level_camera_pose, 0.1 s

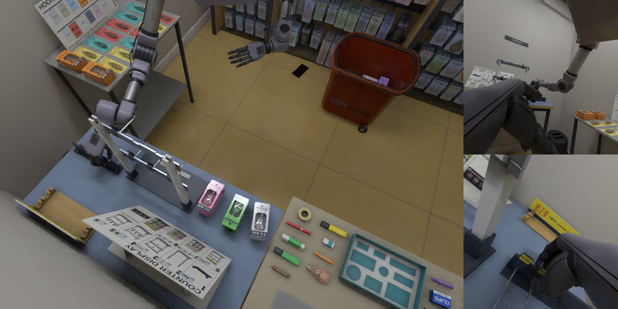R -529 1024 534, -8 99 -9, -48 -12 -87, 22, tips 15 29 124, 22 65 125, 5 65 125, -11 40 66, -27 38 59. L 12 930 1055, -88 46 14, 38 50 78, 96, tips 15 12 123, 26 -105 124, 5 -106 125, -16 -106 122, -40 -102 103. Base. Camera 1072, -1 88 48, 100 1 0
R368756383492599491452488413022t500500500i500500500m500500500r500500500l500500500 L503733514412546514538550578096t500500500i500500500m500500500r500500500l500500500 B500500500

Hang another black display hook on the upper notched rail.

R368756383492599491452488413016t500504500i500495500m500496500r500500499l500500499
